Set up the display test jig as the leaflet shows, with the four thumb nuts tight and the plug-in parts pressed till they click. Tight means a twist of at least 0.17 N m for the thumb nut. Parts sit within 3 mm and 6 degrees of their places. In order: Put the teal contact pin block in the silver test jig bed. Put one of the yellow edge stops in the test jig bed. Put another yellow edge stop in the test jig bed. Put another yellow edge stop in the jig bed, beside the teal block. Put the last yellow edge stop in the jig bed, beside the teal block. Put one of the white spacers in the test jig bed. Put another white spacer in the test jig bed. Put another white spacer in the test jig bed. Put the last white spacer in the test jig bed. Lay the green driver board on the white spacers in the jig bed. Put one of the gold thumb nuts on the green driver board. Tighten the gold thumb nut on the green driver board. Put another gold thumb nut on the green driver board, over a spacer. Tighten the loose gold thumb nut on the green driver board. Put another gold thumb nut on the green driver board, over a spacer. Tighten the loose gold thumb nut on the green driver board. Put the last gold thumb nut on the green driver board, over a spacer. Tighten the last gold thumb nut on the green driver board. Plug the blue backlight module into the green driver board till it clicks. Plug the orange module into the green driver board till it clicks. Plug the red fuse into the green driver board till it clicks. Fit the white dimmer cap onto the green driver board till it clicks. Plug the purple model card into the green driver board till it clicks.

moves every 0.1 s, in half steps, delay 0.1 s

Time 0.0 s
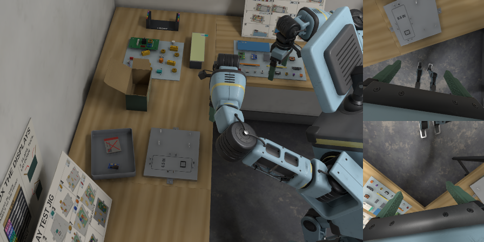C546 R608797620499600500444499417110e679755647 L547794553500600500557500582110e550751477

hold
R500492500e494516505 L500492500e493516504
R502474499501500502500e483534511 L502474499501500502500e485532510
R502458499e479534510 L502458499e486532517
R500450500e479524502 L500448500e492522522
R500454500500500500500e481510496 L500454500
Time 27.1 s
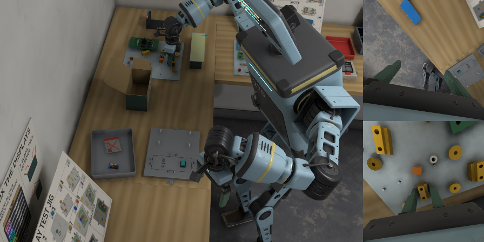C546 R498857701499600499527501596031e562767725 L534787458500600500446500584110e607754449

hold
hold
hold
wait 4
R500478500
R500454497
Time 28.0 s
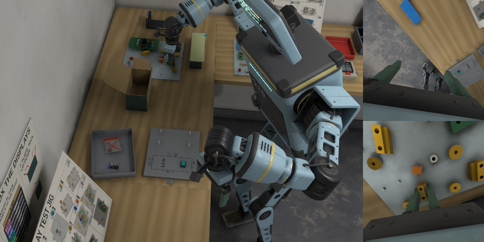C546 R498856701499600499527501596019e563767725 L534787458500600500446500584110e607754449

R499432480
R496428459500498500500e510500502
R494442431500496500500e487508498
R494464409500496500500e465510493
R495486397502496499500e446512488
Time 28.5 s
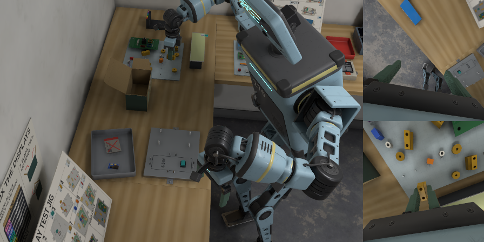C546 R497841687499600499525501597019e562767725 L534787458500600500446500584110e607755449

R495496395500496500500e436514483
R493500393e429516478
R495502395500496500500
R493500393500496500500
R495500395500496500500
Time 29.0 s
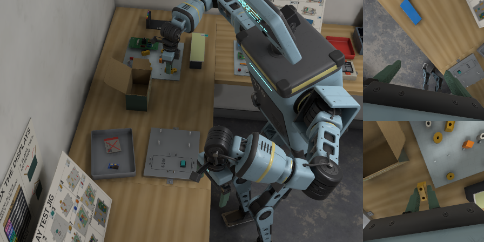C546 R496840659499600500521500598019e543771718 L534787458500600500446500584110e607754449

R496500393498496501500
R499500393498496501500
R500502395499496498500
R500500395499496498500
R505500394500496500500e426514424
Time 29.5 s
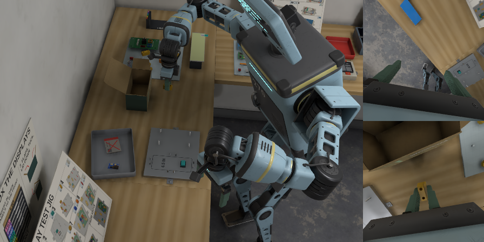C546 R496840631499600499518501598019e521777703 L534787458500600500446500584110e607754449

R506500395e429510416
R505500394498496501500
R506500393
R508500394500496500500
R506500395500496500500
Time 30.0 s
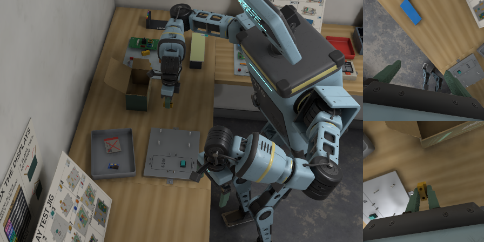C546 R497840602499600500514500599019e505781678 L534787458500600500446500584110e607754449

R506500395500496500500e463506398
R506500395500496500500e469502395
R508500394498496501500
R508500394498496501500
R505498394498496501500
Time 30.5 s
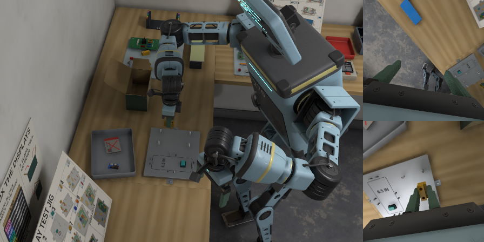C546 R499840574499600500511500599019e498783650 L534787458500600500446500584110e607754449

R506500395500496500500
R506502395
R506502395498496501500
R506504395498496501500
R506508398498496501500
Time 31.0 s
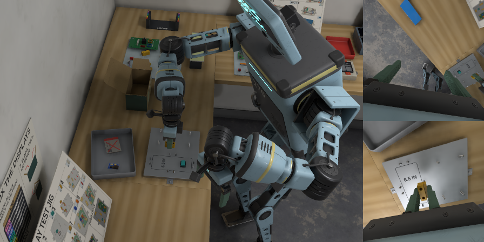C546 R501841546499600500507500600019e501784622 L534787458500600500446500584110e607754449

R506522414
R504536434500498500500
R502544462500498500500
R498540486498498501500
R499524498
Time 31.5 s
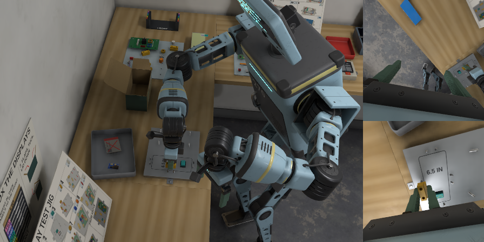C546 R502849530499600500505500600019e507788606 L534787458500600500446500584110e607754449

R498508501
hold
hold
hold
R503504500502500499500
R504508502
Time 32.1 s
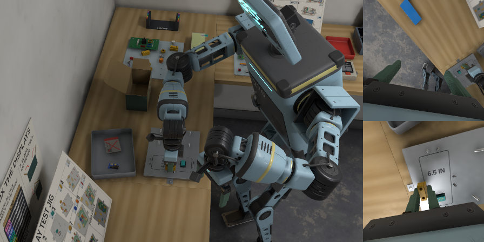C546 R502850530499600500505500600019e507789606 L534787458500600500446500584110e607754449

R504510502
R500510500
R500512500
R500512500
R500512500
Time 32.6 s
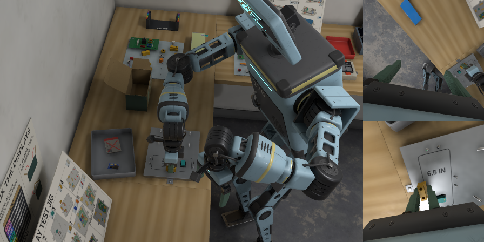C546 R502853531499600501505499600019e508790606 L534787458500600500446500584110e607754449

R500510500
R500510500
R500512500
R500512500
R500516500
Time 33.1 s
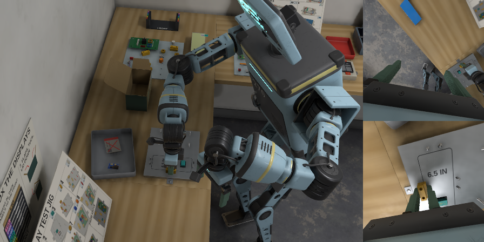C546 R502855531499600501505500600019e508791606 L534786458500600500446500584110e607754449

R500518500
R499502498
R500502500
hold
hold
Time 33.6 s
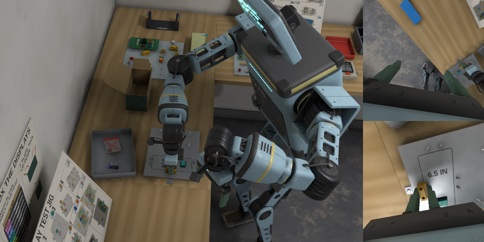C546 R502855530500600501505499600019e508791606 L534787458500600500446500584110e607754449

hold
hold
R500502500500500500510
R500502500500500500508
hold
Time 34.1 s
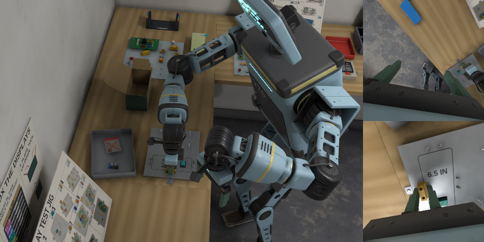C546 R502856531500600501505499600027e508791606 L534787458500600500446500584110e607754449

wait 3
R500494500
R500474500500498500500
R498450501500494500500
R498426501500484500500
R500410500502474499505
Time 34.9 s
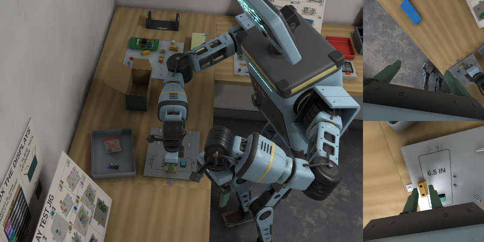C546 R502848531499600500502500600027e507786607 L534787458500600500446500584110e607754449

R499398498502468499500
R500394500500466500500
R498394504500466500500
R496398514500466500500
R491412539500466500500
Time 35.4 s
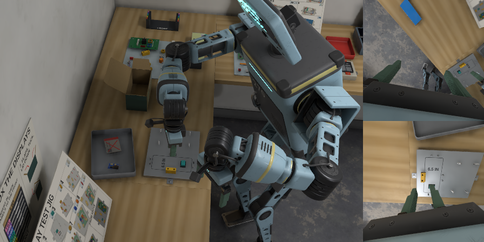C546 R502820531499600500472499596032e505771608 L534787458500600500446500584110e607754449

R485430565502466499500
R480460588500466497500
R477484600499466498500
R477498606500468500500
R477500606502468499500
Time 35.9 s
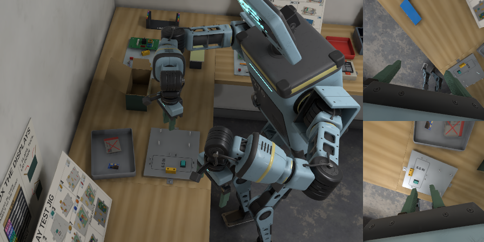C546 R497808552499600499443500582032e498768630 L534787458500600500446500584110e607754449

R478502605502466499500
R478502605502466499500
R478500605500466500500
R478500605500466500500
R478500607502466499500
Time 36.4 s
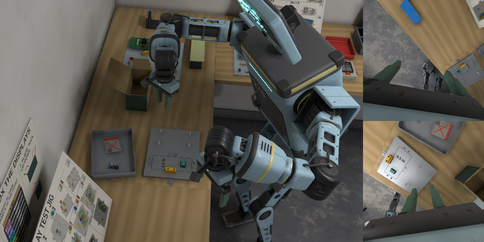C546 R491808580499600499420500560032e498770658 L534787458500600500446500584110e607754449

R478500605502468499500
R478500605502468499500
R478502605502466499500e537498594
R478500605500466500500
R478498605500466500500
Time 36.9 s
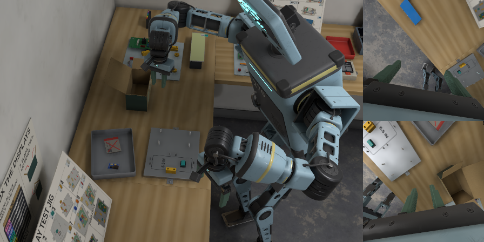C546 R485808609500600500406500533032e506770683 L534787458500600500446500584110e607754449

R478500605502466499500
R477500606503466500500
R477500606501466502500
R478500605500466500500
R478500605500466500500
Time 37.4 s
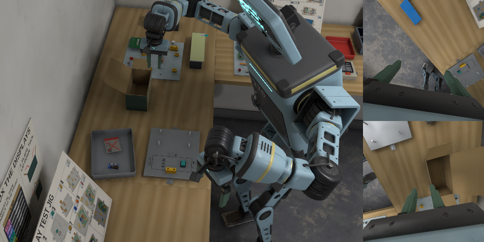C546 R480808637499600500400499502032e520771702 L534787458500600500446500584110e607754449

R478500605502466499500
R478500605502466499500
R478500605500466500500
R478500605500466500500
R478500605500466500500
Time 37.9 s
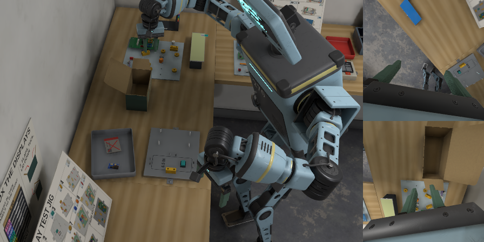C546 R474808665500600499404499471032e533770713 L534787458500600500446500584110e607754449

R478500605502466499500
R480506603503466500500
R480526598501466502500
R483548585500466500500
R490576556500466500500
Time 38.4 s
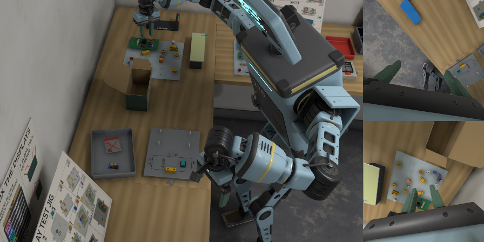C546 R468811692500600500418500443032e540769717 L534787458500600500446500584110e607754449

R495596528500466500500
R498606510500466500500
R501604502501466502500
R503594500501470502500
R502580499500476500500
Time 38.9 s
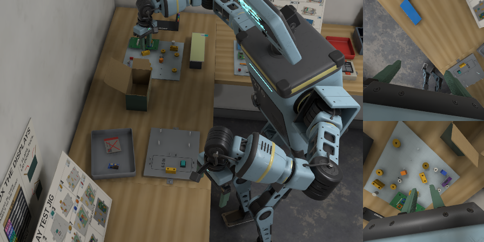C546 R467837698500600500440500420032e540772717 L534787458500600500446500584110e607754449

R500562500500484500500
R500546500
R500522500
R502506499
hold
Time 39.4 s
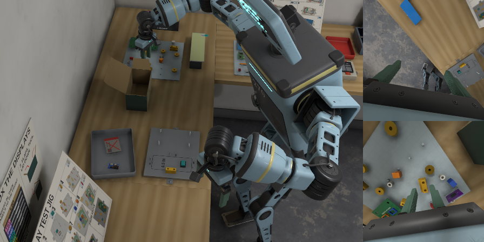C546 R467849698500600500448500415032e538774716 L534787458500600500446500584110e607754449

R500500500
R500504500
R500520500
R503534500498500501500
R503536500
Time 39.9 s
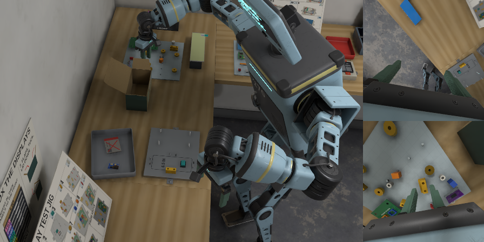C546 R467852698500600500448500415032e538774716 L534787458500600500446500584110e607754449

R501528502
R500516500
hold
hold
R500500500500500500468
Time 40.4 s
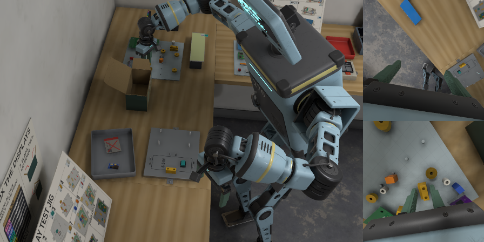C546 R467857698499600500448499415032e537775715 L534787458500600500446500584110e607754449

hold
hold
hold
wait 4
R500476500
R500450500500502500500
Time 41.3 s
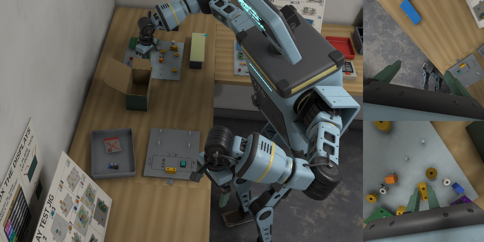C546 R467857698499600500448499415019e538775716 L534787458500600500446500584110e607754449

R500424500500506500500
R500410500500510500500
R498398501500514500500
R497394500499514498500
R499394498500514497500
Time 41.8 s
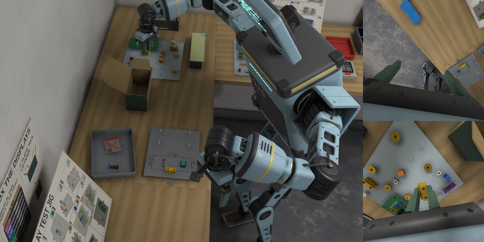C546 R467834698499600500441499419019e542770718 L534787458500600500446500584110e607754449

R501396492502514499500
R503404469500516500500
R505420444500514500500
R505450420500514500500
R507476403500514500500
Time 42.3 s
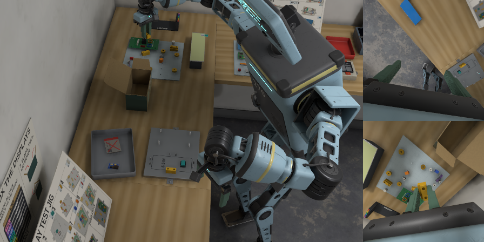C546 R468809690499600500431499428019e538770716 L534787458500600500446500584110e607754449

R509492393500514500500
R511498392499514498500e456506472
R509502393499514498500
R509500393500514500500
R509502393500514500500
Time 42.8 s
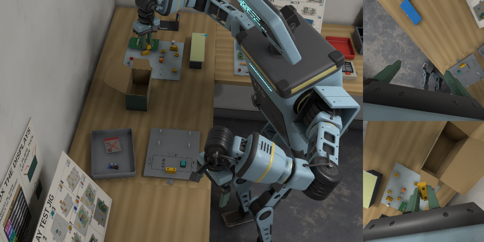C546 R471807661499600500422499438019e527772708 L534787458500600500446500584110e607755449

R509500393500514500500
R509500393498514501500
R511500392498514501500
R511500392499516498500
R509500393499516498500e449500428
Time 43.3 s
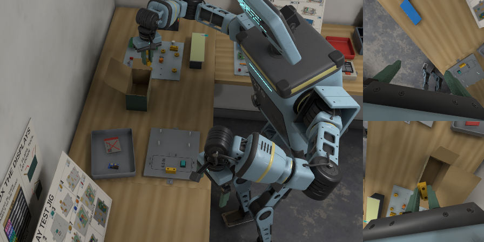C546 R473807633499600500414499449019e512775692 L534787458500600500446500584110e607754449

R509500393498514501500e456484432
R510500394498514501500e458484425
R510502394500514500500e460484419
R509500393500514500500e466478419
R509498393498514501500e470482415
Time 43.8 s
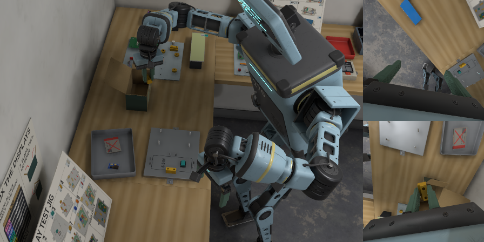C546 R476808604499600500408500461019e501771671 L534786458500600500446500584110e607754449

R510500394498514501500
R510500394500514500500
R509500393500514500500
R511498392498514501500
R509500393498514501500
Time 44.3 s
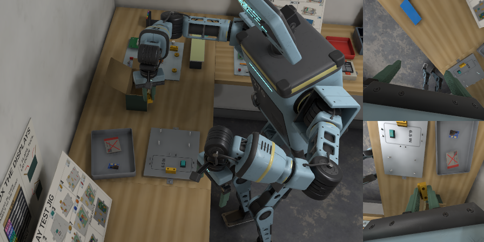C546 R479807575500600500403500474019e497769645 L534787458500600500446500584110e607754449

R510502394498514501500
R512506396500514500500
R510526403500514500500
R507548415498514501500
R505576444498514501500
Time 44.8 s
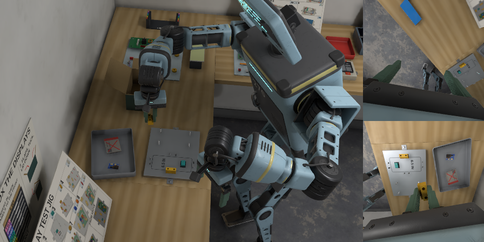C546 R481811548500600500401500487019e500770619 L534787458500600500446500584110e607754449

R504596471498514501500
R501608489498514501500
R499606498500512500500
R500596503500512500500
R501584502498512501500
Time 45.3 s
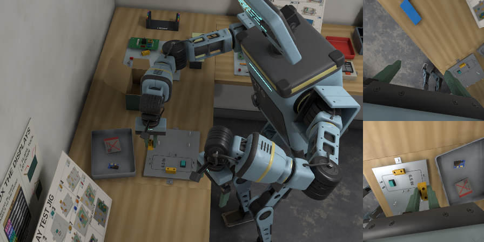C546 R482837542500600500400500500019e503784615 L534787458500600500446500584110e607754449

R500564500
R500546500500502500500
R500524500
hold
hold
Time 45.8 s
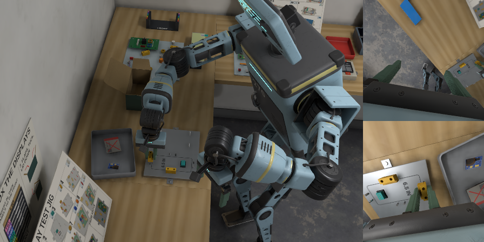C546 R482850542499600500400499504019e504789615 L534787458500600500446500584110e607754449

hold
R500500500
R500504500
R501506502500502500500
R501506502
R500506500
R500508500
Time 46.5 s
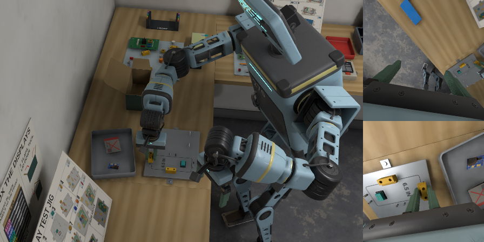C546 R482851542499600500400499505019e504789615 L534787458500600500446500584110e607754449

R500510500
R500510500
R500510500
R500510500
R500510500
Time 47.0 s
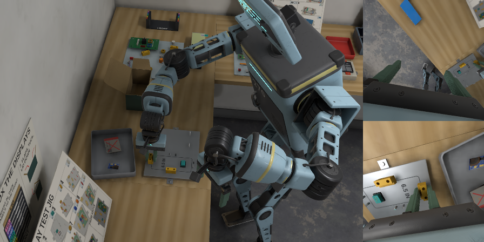C546 R482853542499600500400499505019e504791615 L534787458500600500446500584110e607754449

R500510500
R500510500
R500508500
R500510500
R501514502
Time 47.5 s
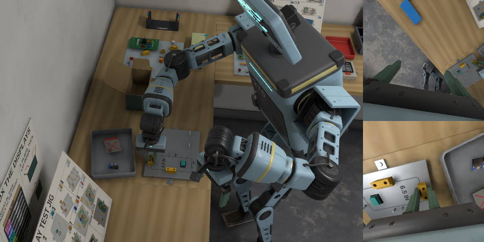C546 R482855542499600500400499505019e505791615 L534786458500600500446500584110e607754449

R501516502
hold
R500502500
hold
hold
hold
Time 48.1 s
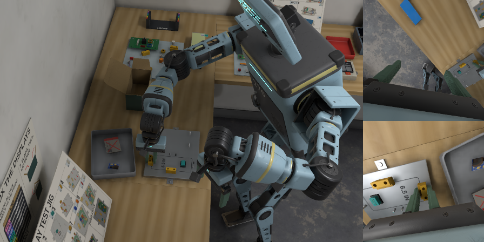C546 R482855542499600500400499505019e505791615 L534787458500600500446500584110e607754449

hold
hold
R501502502502500499510
R501502502502500499508
hold
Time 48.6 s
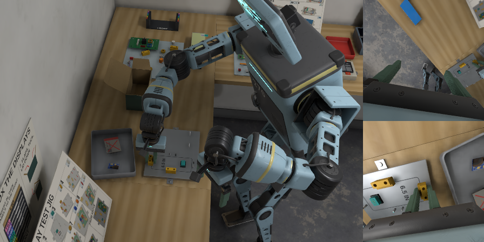C546 R482855542500600500400500505028e505792614 L534787458500600500446500584110e607754449

hold
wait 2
R500490500
R500470500
R498446501
R500424503
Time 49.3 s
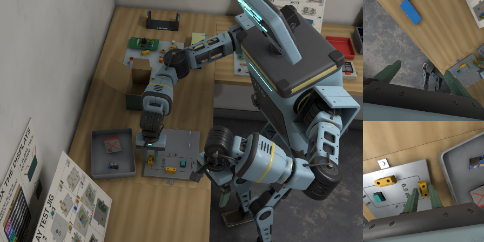C546 R482849542500600501400500505027e504789615 L534787458500600500446500584110e607754449

R500412516500502500525
R502416543
R506434569
R508462590
R510484602499502498500
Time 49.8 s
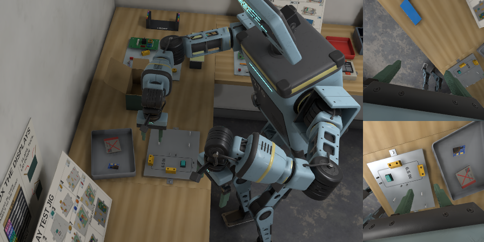C546 R483830555499600500400499506052e498780630 L534787458500600500446500584110e607754449

R511498606
R509500607502502499500
R512502607
R512502607
R511502606502502499500
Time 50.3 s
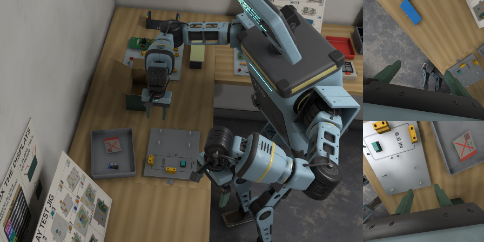C546 R486830584499600500400499507052e499781659 L534787458500600500446500584110e607754449

R509500607
R509500607
R511500606
R511502606500502500500
R511500606
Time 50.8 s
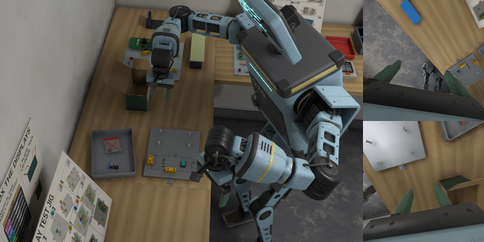C546 R489830612499600500400499509052e509780686 L534787458500600500446500584110e607754449

R511500606502502499500
R511500606
R511500606
R511500606499502498500
R511498606
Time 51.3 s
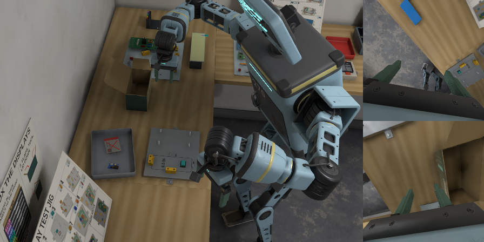C546 R492830641500600500401500510052e528775709 L534787458500600500446500584110e607754449

R511498606500502500500
R511500606
R511500606
R511500606502502499500e579476535
R511500606e574480526
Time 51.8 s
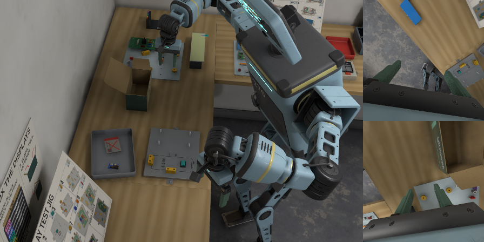C546 R495830669500600500401500511052e550767722 L534787458500600500446500584110e607754449

R508500606e571484522
R511500606e567486517
R511498606500502500500
R511500606
R511500606
